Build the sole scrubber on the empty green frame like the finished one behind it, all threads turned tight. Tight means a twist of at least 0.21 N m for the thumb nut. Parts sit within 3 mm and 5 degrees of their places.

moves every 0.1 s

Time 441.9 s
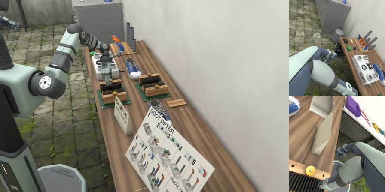C536 R444695558515599504499504400071t512498604i520581605m505581605r492534556e409611534 L301630617591542505522462410080t513510603i518411604m503411605r489410602e227634548

R490483496498477495500
R491485496498485496500
R495492497499493498500
hold
hold
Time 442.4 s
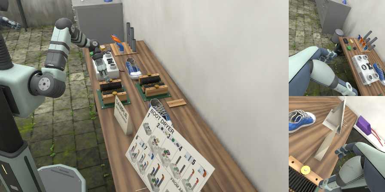C536 R441689557520598505524500403071t512498604i520581605m505581605r492534556e400604531 L301630617591542505522462410080t513510603i518411604m503411605r489410602e227634548

hold
hold
R500499498
hold
hold
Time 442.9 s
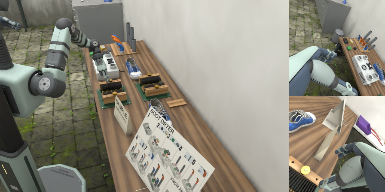C536 R441689557520598505524500403071t512498604i520581605m505581605r492534556e400604531 L301630617591542505522462410080t513510603i518411604m503411605r489410602e227634548

hold
hold
hold
hold
hold
